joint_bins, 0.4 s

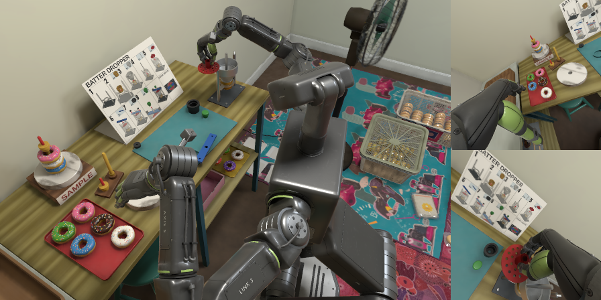R joints 86 76 -54 96 73 -90 29, 485 -466 1041, 0 0 -100, 97 -24 0, 16, tips 15 30 125, 21 62 126, 4 60 125, -12 54 122, -27 56 110. L joints 125 66 -75 123 96 -101 58, 373 254 1115, 0 0 -100, -100 0 0, 96, tips 15 12 123, 21 -106 124, 4 -106 125, -13 -107 122, -28 -104 102. Torso joints 318. Base. Camera 51 626 1791, 22 -64 -74, -95 -30 -1

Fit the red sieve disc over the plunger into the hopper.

137 142 140 90 138 121 74 4 128 128 128 128 127 128 128 128 128 128 128 128 128 128 128 128 128 128 128 128 128 128 255 128 128 128 128 128 128 128 128 128 128 128 128 128 128 128 128 128 128 128
